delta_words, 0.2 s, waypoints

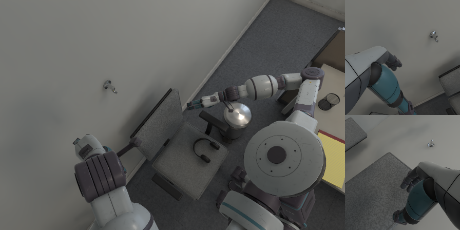R 66 1258 588, -73 68 5, -66 -68 -33, 67, tips 21 15 153, 30 102 155, 6 102 155. L -251 658 143, 0 100 0, 80 0 -60, 119, tips 21 14 152, 30 -130 154, 6 -130 154. Camera 2120, -5 92 39, 100 6 0

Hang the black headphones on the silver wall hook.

R right 3 down 30 near 42 tipaway 2 ccw 4 tipright 7 open 1t501501500m500500500 L right 0 tipaway 0
